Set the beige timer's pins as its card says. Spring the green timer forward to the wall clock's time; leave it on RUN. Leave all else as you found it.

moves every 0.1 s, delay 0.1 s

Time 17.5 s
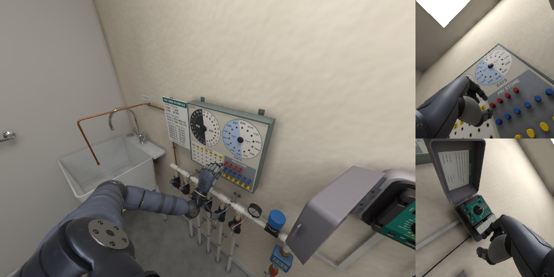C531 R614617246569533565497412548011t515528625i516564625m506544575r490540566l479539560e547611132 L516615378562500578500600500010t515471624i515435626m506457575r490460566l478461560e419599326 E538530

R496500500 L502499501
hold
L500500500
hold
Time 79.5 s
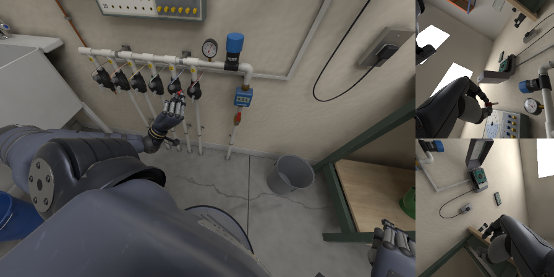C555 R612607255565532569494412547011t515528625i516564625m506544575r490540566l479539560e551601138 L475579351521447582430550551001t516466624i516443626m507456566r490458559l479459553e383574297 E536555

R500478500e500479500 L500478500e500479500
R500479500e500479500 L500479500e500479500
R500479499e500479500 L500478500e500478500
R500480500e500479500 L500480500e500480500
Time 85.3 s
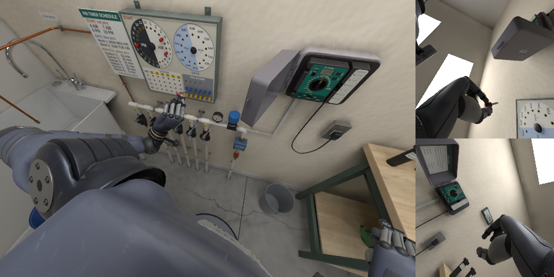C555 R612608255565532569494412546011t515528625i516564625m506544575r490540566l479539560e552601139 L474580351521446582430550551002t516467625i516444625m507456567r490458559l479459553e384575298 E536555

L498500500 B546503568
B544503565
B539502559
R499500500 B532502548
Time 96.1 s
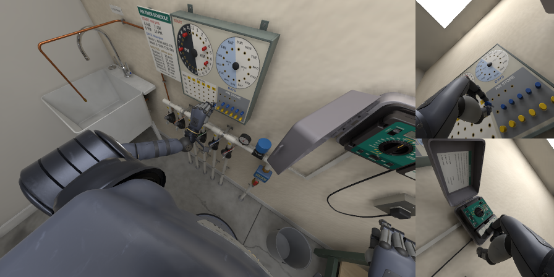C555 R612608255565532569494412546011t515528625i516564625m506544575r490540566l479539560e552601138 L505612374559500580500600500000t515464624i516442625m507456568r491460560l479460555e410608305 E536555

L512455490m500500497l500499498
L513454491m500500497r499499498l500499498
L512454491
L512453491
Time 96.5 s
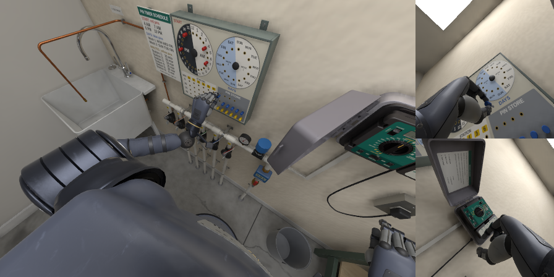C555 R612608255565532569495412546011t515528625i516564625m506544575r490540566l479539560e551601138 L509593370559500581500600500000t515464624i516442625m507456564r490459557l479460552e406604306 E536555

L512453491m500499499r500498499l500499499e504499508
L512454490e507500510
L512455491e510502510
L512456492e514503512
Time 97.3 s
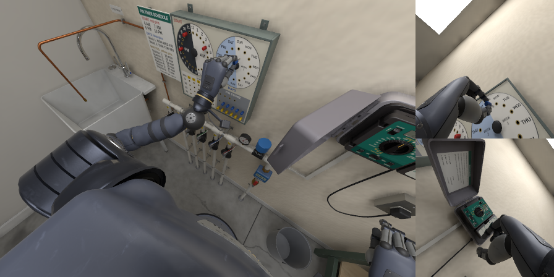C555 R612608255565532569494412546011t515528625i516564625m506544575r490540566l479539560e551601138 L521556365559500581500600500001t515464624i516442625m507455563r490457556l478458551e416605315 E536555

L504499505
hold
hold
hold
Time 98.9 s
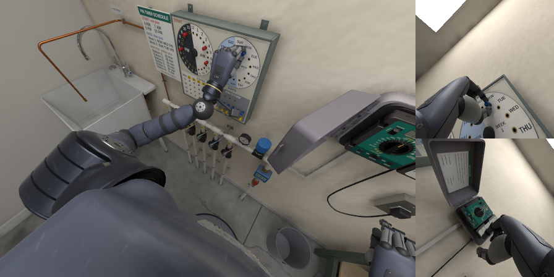C555 R612608255565532569494412546011t515528625i516564625m506544575r490540566l479539560e552601138 L527555373559500581500600500003t515466624i516441625m507455563r490457556l478458551e424606320 E536555

Lt500503500i499496500
hold
L500500500i500498500
Li500499500m500500502r500502503l500501501
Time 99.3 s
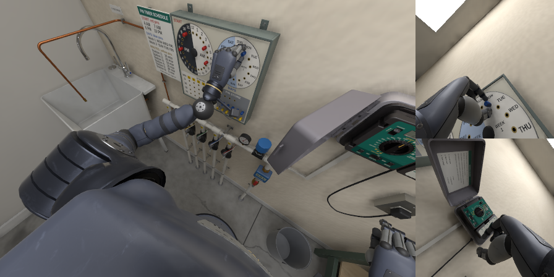C555 R612608255565532569494412546011t515528625i516564625m506544575r490540566l479539560e551601138 L527555373559500581500600500008t515469624i515437625m507455563r490457556l478458551e424606320 E536555

Lt501501500i500499500m500501507r500502506l501502505
Lm500501505l501502505
Lt500501500r500500504
L495500494m500500502r500500502l500500502
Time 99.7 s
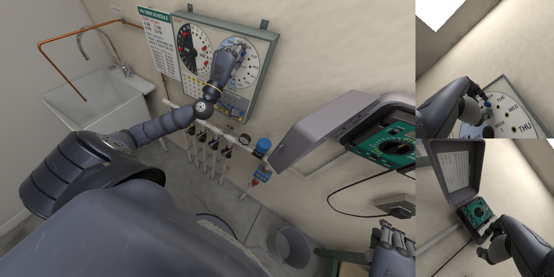C555 R612608255565532569494412546011t515528625i516564625m506544575r490540566l479539560e551601138 L527555373559500580500600500009t515470624i516436625m507456568r490459561l479461556e424606320 E536555

L489500485r500500502
L484508482m500500502r500500502l500500502
L483519485m499500502r500500502
L486533494m499500502r500500502l500500502
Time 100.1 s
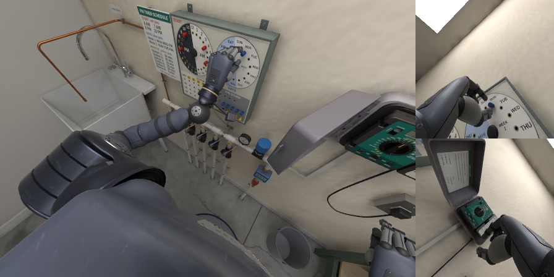C555 R612608255565532569495412546011t515528625i516564625m506544575r490540566l479539560e551601138 L523556368559500580500600500009t515470624i516436625m507456570r490459564l479461557e419606316 E536555

L489545503m500500502
L491552507i499500500m500500502e488500487
L492552507m500500502
L491551507t500501500m500500502
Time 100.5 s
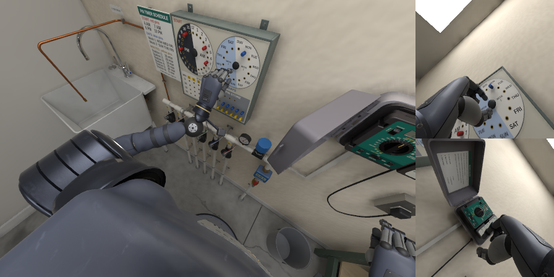C555 R612608255565532569494412546011t515528625i516564625m506544575r490540566l479539560e551601138 L517577368559500580500600500009t515470624i515436625m506457572r490459566l478461559e411606308 E536555

L491551507
L491552507
L492551507e505505498
L493546508
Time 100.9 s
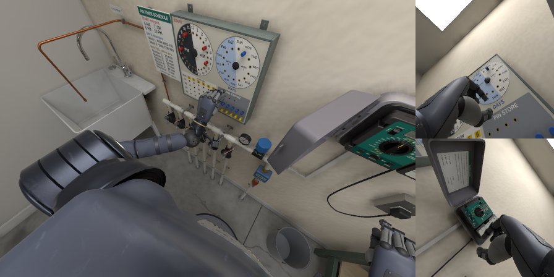C555 R612608255565532569494412546011t515528625i516564625m506544575r490540566l479539560e552601138 L513600371559500580500600500010t515471624i515436625m506457574r490459566l478461559e412609306 E536555

L496539509
L500528509
L503514509
L503505506
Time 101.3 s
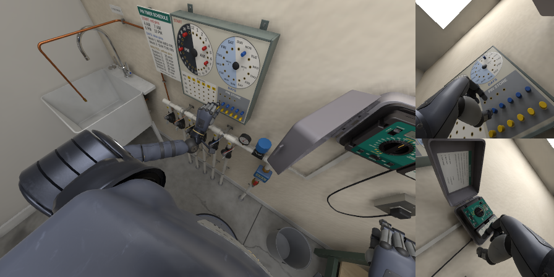C555 R612608255565532569494412547011t515528625i516564625m506544575r490540566l479539560e552601138 L512615375559499580500600500010t515471624i515436625m506457574r490459566l478461559e417612306 E536555

hold
L500500501
hold
hold
L503499503
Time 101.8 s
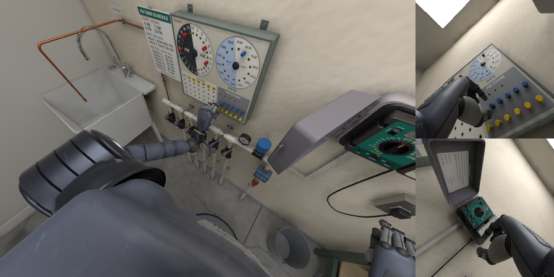C555 R612608255565532569494412546011t515528625i516564625m506544575r490540566l479539560e552601138 L513616376559500580500600500010t515471624i515436625m506457574r490459566l478461559e417612306 E536555

L506499508
L507500510
L507501509
L505500506t500496500i500504500
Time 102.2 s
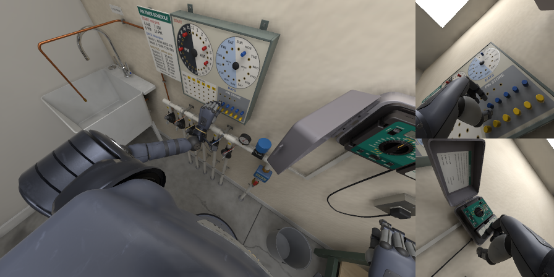C555 R612608255565532569494412546011t515528625i516564625m506544575r490540566l479539560e551601138 L515616379559500580500600500010t515471624i515436625m506457574r490459566l478461559e421613308 E536555

L502500503
Li500504500
Lt500497500i500504500
Li500504500
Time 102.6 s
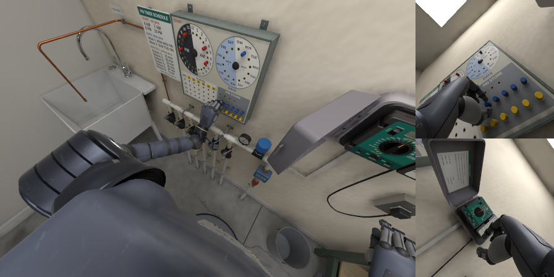C555 R612608255565532569494412546011t515528625i516564625m506544575r490540566l479539560e551601138 L516616381559500580500600500005t515468624i515439625m506457574r490459566l478461559e421613308 E536555

Lt500497500i501504500
Lt500499500i500502500
Lt501495499i501505498m500500499r500500499l501500499
Lt501491497i501509496m500500497r500500497l501500497
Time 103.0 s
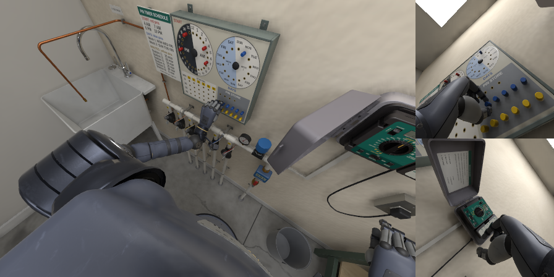C555 R612608255565532569494412546011t515528625i516564625m506544575r490540566l479539560e551601138 L516616381559500580500600500002t515467624i516442626m506457574r490459566l478461559e421613308 E536555

L498500497t501489496i502510496
L495500494t501489497m500500497r500500497l501500497
L492500489m500500497r500500497
L488500484i501510497m500500497l500500498
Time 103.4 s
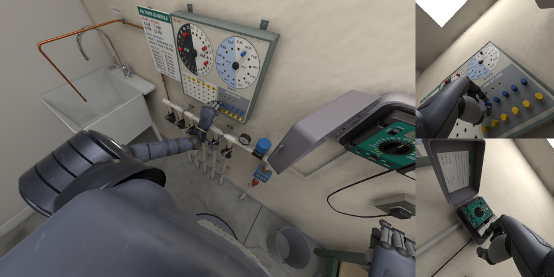C555 R612608255565532569495412547011t515528625i516564625m506544575r490540566l479539560e551601138 L515616379559500580500600500001t515465624i516443625m506456571r490459562l479461556e420613307 E536555

L488493480m500500497r500500497l500500498
L492484478e481490495
L500472481m500500497r500499497l500499498
L509461485
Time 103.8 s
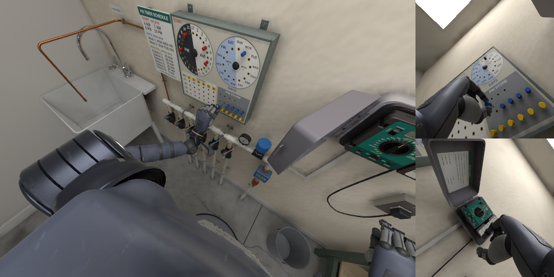C555 R612608255565532569494412546011t515528625i516564625m506544575r490540566l479539560e552601138 L511611370559500581500600500001t515465624i516443625m507456567r490460559l479460553e412609304 E536555

L514456488m500500497
L516454488r499499499l500499499
L516453488e504501503
L515453488m500499498r500499499l500499499e507502505
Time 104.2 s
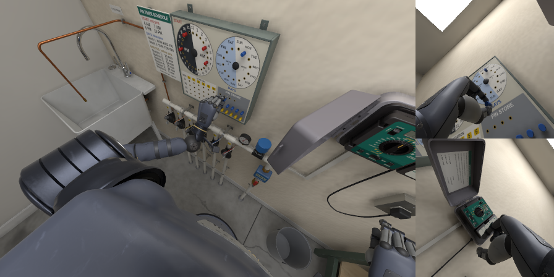C555 R612608255565532569494412546011t515528625i516564625m506544575r490540566l479539560e551601138 L516594365559500581500600500001t515465624i516443625m507456564r490459557l479459552e411609304 E536555

L515454489
L515455489
L516460494
L517469501
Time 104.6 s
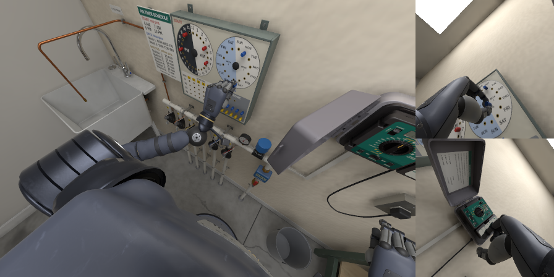C555 R612608255565532569494412546011t515528625i516564625m506544575r490540566l479539560e552601138 L523574360559500581500600500001t515465624i516443625m507455562r490458556l478458551e416612305 E536555

L514481506
L510492508
L506498506
hold
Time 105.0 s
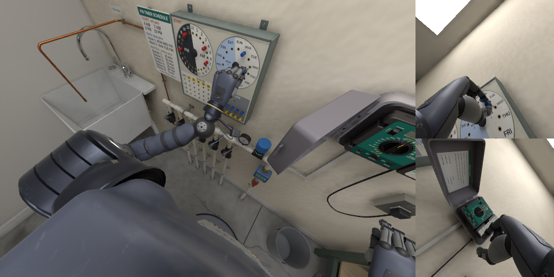C555 R612608255565532569495412546011t515528625i516564625m506544575r490540566l479539560e551601138 L529565362559500581500600500001t515465624i516443625m507455562r490458556l478458551e424614309 E536555

hold
L499500501
L500500503
L502500505
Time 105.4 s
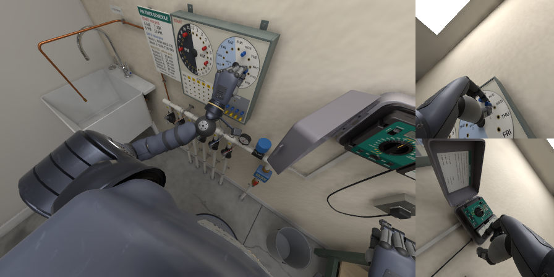C555 R612608255565532569494412546011t515528625i516564625m506544575r490540566l479539560e551601138 L529564363559500580500600500001t515465624i516443625m507455562r490458556l478458551e425614310 E536555

L504500506
L507500509
L509500511
L507500509
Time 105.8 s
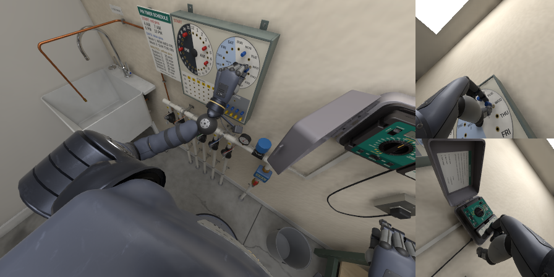C555 R612608255565532569494412546011t515528625i516564625m506544575r490540566l479539560e552601138 L532564366559500581500600500001t515465624i516443625m507455562r490458556l478458551e429615312 E536555

L504500506t500492498i501508498
L502500503t500497499i500503499
Lt500501500i500499500
Lt500502500i500498500
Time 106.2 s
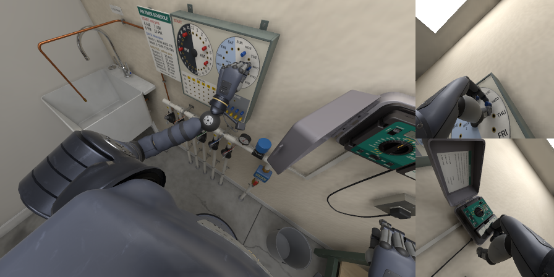C555 R612608255565532569494412546011t515528625i516564625m506544575r490540566l479539560e552601138 L533564368559500580500600500002t515466624i516443625m507455562r490458556l478458551e430615313 E536555

L501501502t500503500i499496500
Lt500504500i499496500
Lt500503500i499495500m500501505r500501502l500502504
Li499495500m500501504r500502506l500501503
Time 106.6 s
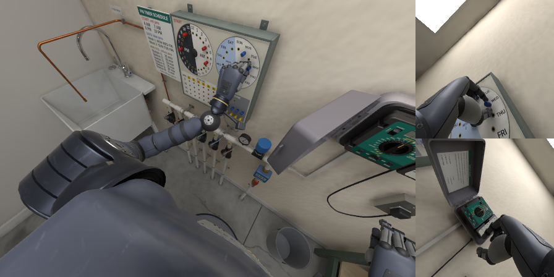C555 R612608255565532569495412546011t515528625i516564625m506544575r490540566l479539560e551601138 L533565369559500580500600500008t515470624i515439625m507455562r490458556l478458551e430615313 E536555

L499500499m500501507r500500505l501502506
L494500491i500499500m500500504r500501503
L487501483r500500502l501501504e483497494
L483509483m499500502r500500502l500500502
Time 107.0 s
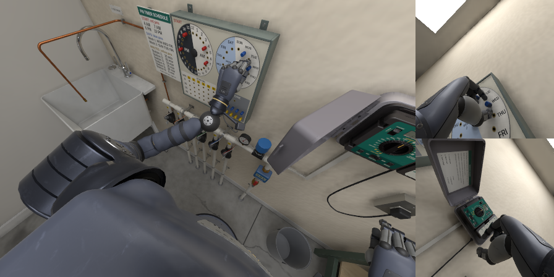C556 R612608255565532569495412547011t515528625i516564625m506544575r490540566l479539560e551601138 L531565366559500581500600500010t515471624i515435625m507456569r490459562l479461557e426614311 E536555

L484519488i500501500r500500502
L486532497m500500502r500500502l500500501
L489541505m500500502
L491545508m500500502r500500502
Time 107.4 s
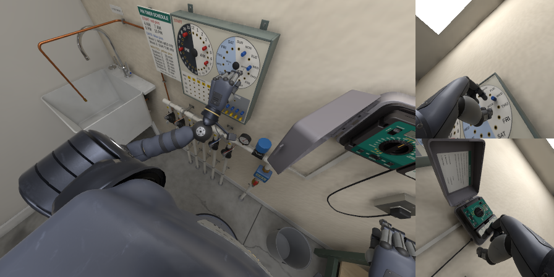C555 R612608255565532569494412546011t515528625i516564625m506544575r490540566l479539560e552601138 L525575363559500580500600500010t515471624i515435625m506457571r490459565l479461559e418613306 E536555

L490545508m500500502
L490546508m500500502e493496499
L490545508
L490544508499500500500
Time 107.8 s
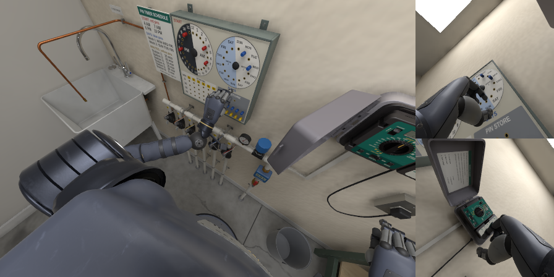C555 R612608255565532569494412546011t515528625i516564625m506544575r490540566l479539560e552601138 L520595366560500580500600501010t515471624i515435625m506457574r490459566l479461560e415612305 E536555

L491543508
L494537508
L497529509
L501518509
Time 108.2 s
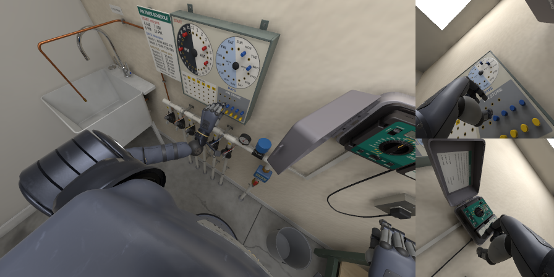C555 R612608255565532569494412547011t515528625i516564625m506544575r490540566l479539560e551601138 L517612369560500580500600500010t515471624i515435625m506457574r490459566l479461560e418614304 E536555

L503508508
L503502505
L501500502
hold
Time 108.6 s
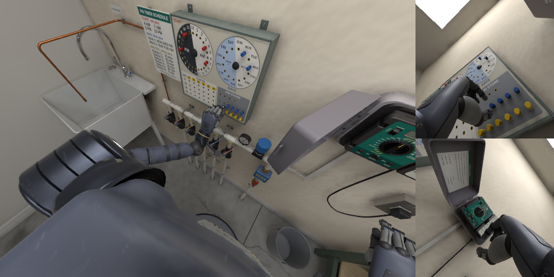C555 R612608255565532569495412547011t515528625i516564625m506544575r490540566l479539560e551601138 L518616372560500580500600500010t515471624i515435625m506457574r490459566l479461560e420615304 E536555

hold
L504499504
L508499509
L508499510
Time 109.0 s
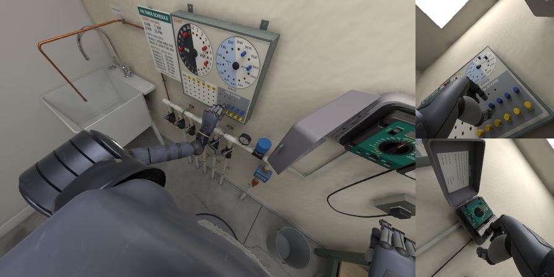C555 R612608255565532569494412546011t515528625i516564625m506544575r490540566l479539560e552601138 L520616374559500580500600500010t515471624i515435625m506457574r490459566l479461560e422615306 E536555

L507500508t500496500i500504500
L504500505t500495500i500505500
L501500502i501505500
L500500501t500496500i501506500
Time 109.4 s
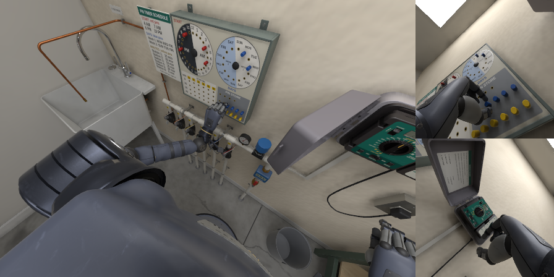C555 R612608255565532569495412546011t515528625i516564625m506544575r490540566l479539560e551601138 L521616377559500580500600500004t515467624i515439626m506457574r490459566l479461560e424616306 E536555

Lt500496500i501505500
Lt500499499i500502499
Lt500495498i500505498m500500499r500500499l500500499
L500500500t501490497i501509497m500500497r500500497l500500497
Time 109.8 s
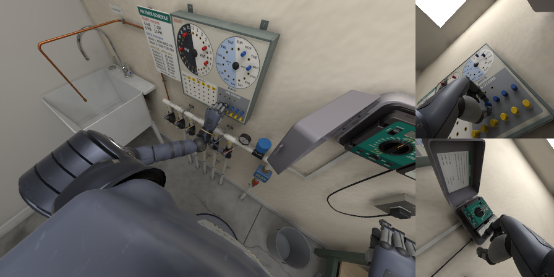C555 R612608255565532569495412546011t515528625i516564625m506544575r490540566l479539560e551601138 L521616377559500580500600499002t515466624i516442625m506457574r490459566l479461559e424616307 E536555

L497500496t501488496i502511496l501500497
L494500491t501489497m500500497r499500497l501499497e492496499
L490499487i502511496m500500497r499500497l501499497
L488498483m500500497r500500497
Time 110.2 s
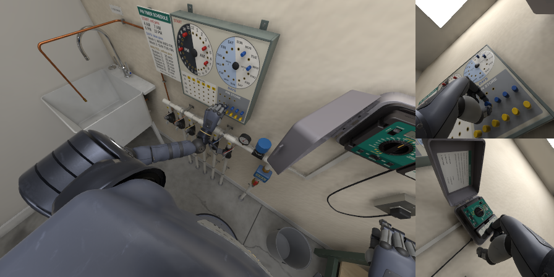C555 R612608255565532569495412546011t515528625i516564625m506544575r490540566l479539560e551601138 L519616373560500580500600499000t515465624i516443625m506457570r490459562l479460555e421615306 E536555

L488491480m500500497r500500497l500500498
L492483480
L500470484m500500497r500499497l500500498
L507459489
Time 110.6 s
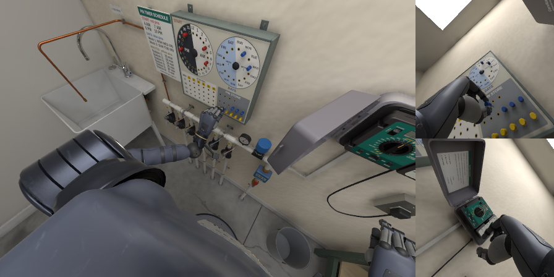C555 R612608255565532569494412546011t515528625i516564625m506544575r490540566l479539560e552601138 L516608365559501580500600499001t515465624i516443625m506456567r490459559l479460553e414612302 E536555

L510455491m500500497r500499498l500499498e496496504
L511455492
L511455492
L511457493m500499498r500499499l500499500
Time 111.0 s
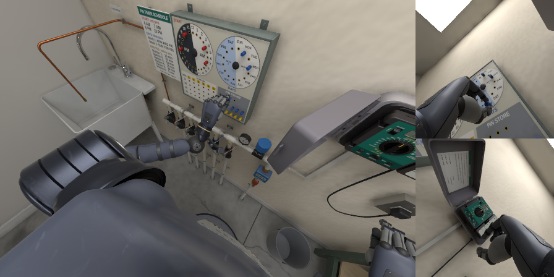C555 R612608255565532569494412547011t515528625i516564625m506544575r490540566l479539560e551601138 L521588362559501580500600499001t515465624i516443625m507456564r490458557l478459551e414612303 E536555

L513465499501501500500
L514474505
L512486509
L508495509
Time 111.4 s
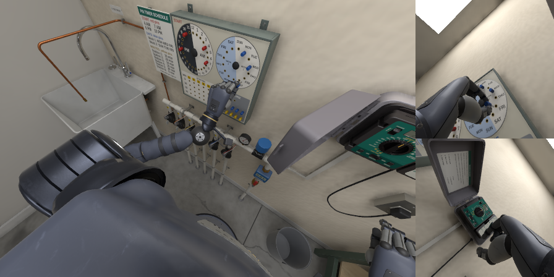C555 R612608255565532569495412546011t515528625i516564625m506544575r490540566l479539560e551601138 L526576363560500580500600500001t515465624i516443625m507455563r490458556l478458551e420614306 E536555

L503499505
hold
hold
L500500500
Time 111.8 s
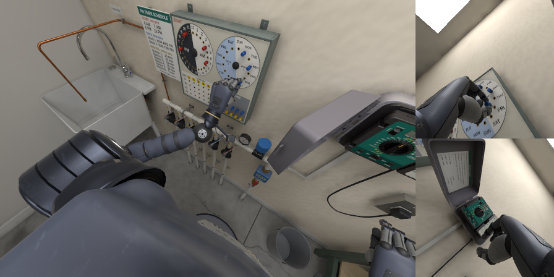C555 R612608255565532569494412546011t515528625i516564625m506544575r490540566l479539560e551601138 L527576364560500580500600500001t515465624i516443625m507455563r490458556l478458551e421614307 E536555

L501500502
L503500504
L504500506
L507500509e508500506
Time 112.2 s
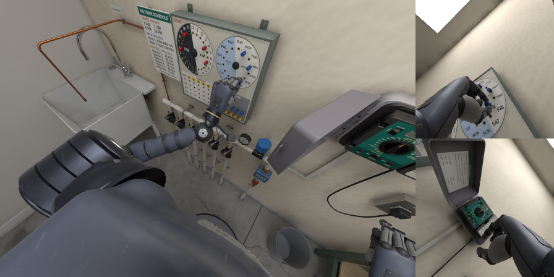C555 R612608255565532569494412546011t515528625i516564625m506544575r490540566l479539560e551601138 L528576366560500580500600500001t515465624i516443625m507455563r490458556l478458551e422614308 E536555

L509500511e510500508
L507500509e508500506
L504501506t501491497i501508497e505500503
L502500503t500497499i500503499e503500501
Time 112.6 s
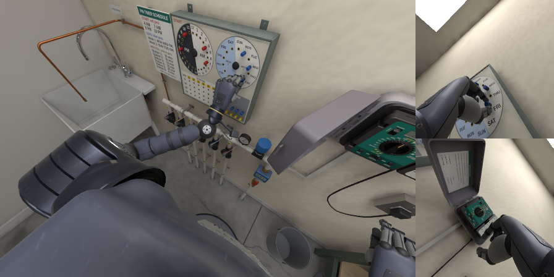C556 R612608255565532569495412547011t515528625i516564625m506544575r490540566l479539560e551601138 L531576370560500580500600500001t515465624i516443625m507455563r490458556l478458551e425614310 E536555

Lt500501500i500499500e502500501
Lt500502500i500498500
Lt500503500i500497500
Lt500504500i500496500
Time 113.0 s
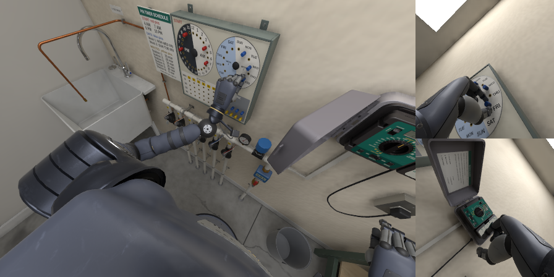C555 R612608255565532569494412546011t515528625i516564625m506544575r490540566l479539560e552601138 L531576370560500580500600500004t515467624i516441625m507455563r490458556l478458551e426615310 E536555

Lt500504500i499495500m500501505r500501502l501502502
Lt500502500m500501504r500502506l501503503
L499500498m500501508r500500505l500502505
L494500491r500501503
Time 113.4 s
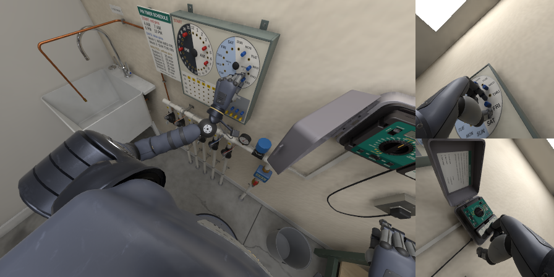C555 R612608255565532569494412546011t515528625i516564625m506544575r490540566l479539560e551601138 L531576370560500580500600500010t515471624i515435625m507457568r490459561l479461555e426614310 E536555

L488502484m500499504r500500502l500500503
L484512483m500500502r500500502
L485525486m499500502r500500502l501500502
L489539495m499500502r500500502
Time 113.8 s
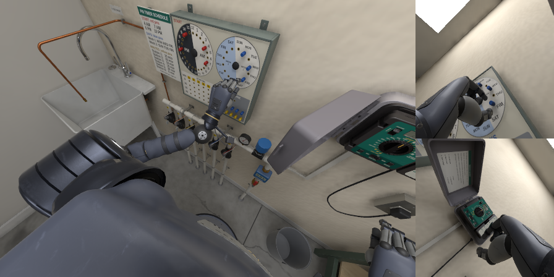C555 R612608255565532569494412546011t515528625i516564625m506544575r490540566l479539560e551601138 L526580364560500580500600500010t515471624i515435625m507457572r490459563l478461557e420614307 E536555

L493549502500499500500r500500502l500500502e496500495
L495553505e501502497
L496552505m500500501r500501501e505505497
L497546505e508506498
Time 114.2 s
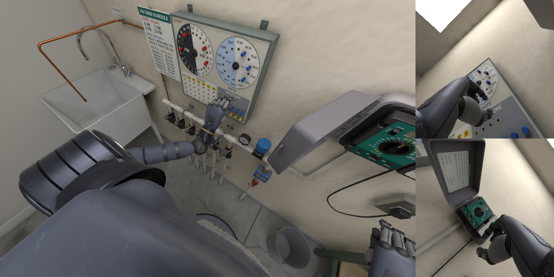C556 R612608255565532569495412547011t515528625i516564625m506544575r490540566l479539560e551601138 L522604364559500580500600500010t515471624i515435625m506457574r490459566l478461560e418614303 E536555

L499537506
L502524508
L504512509
L503504506
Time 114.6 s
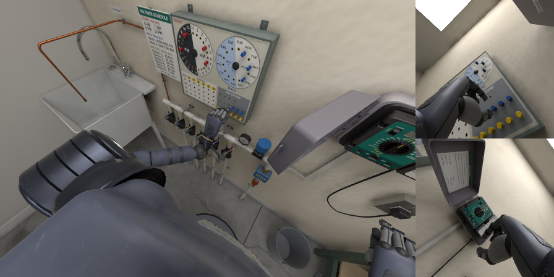C555 R612608255565532569494412546011t515528625i516564625m506544575r490540566l479539560e552601138 L523615367559500580500600500010t515471624i515435625m506457574r490460566l478461560e422616303 E536555

hold
L500500500
hold
L501500501
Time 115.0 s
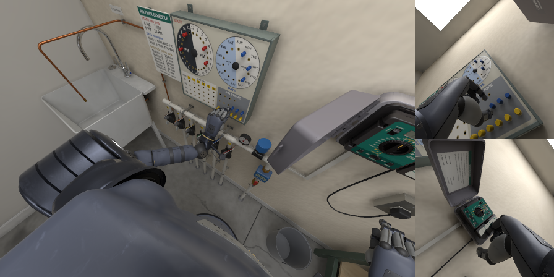C555 R612608255565532569494412546011t515528625i516564625m506544575r490540566l479539560e552601138 L523616368559500580500600500010t515471624i515435625m506457574r490460566l478461560e423617304 E536555

L504499505
L507499509
L507499510
L506500509t500496500i500504500
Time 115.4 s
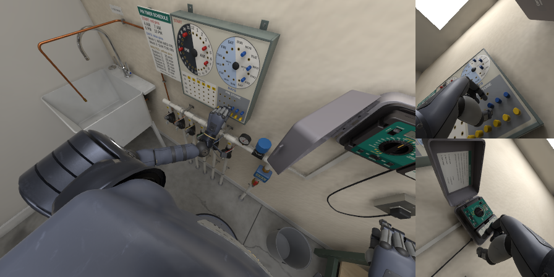C555 R612608255565532569494412546011t515528625i516564625m506544575r490540566l479539560e551601138 L525616371559500580500600500010t515471624i515435625m506457574r490460566l478461560e425617305 E536555

L504500505i500505500
L502500502t500496500i501505500
Lt500496500i501505500
L500500500t500496500i501505500
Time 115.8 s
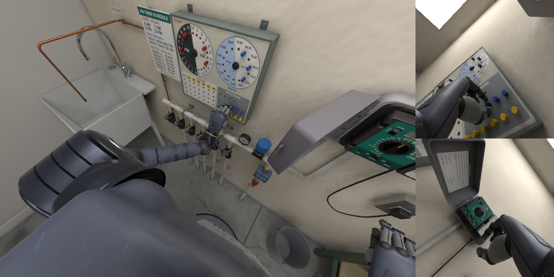C555 R612608255565532569494412546011t515528625i516564625m506544575r490540566l479539560e551601138 L527616373559500580500600500003t515466624i516441626m506457574r490460566l478461560e427618306 E536555

Lt500501500
Lt500497499i500504499
Lt501491497i501507497m500500497r500499498l501499498
L497500496t501487496i501510496r500500497
